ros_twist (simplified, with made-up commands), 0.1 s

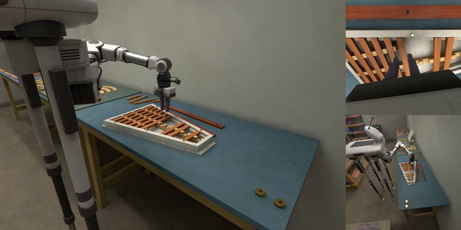R 630 -39 96, 0 0 -100, 1 -100 0, 24. Base. Camera -61 -716 468, 69 62 -39, 67 -75 -1

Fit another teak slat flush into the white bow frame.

twist: {linear: {x: 0.000, y: 0.000, z: 0.000}, angular: {x: 0.00, y: 0.00, z: 0.00}}
gripper: {position: 0.024}
cmd_vel: {linear: {x: 0.022, y: 0.098}, angular: {z: 0.01}}
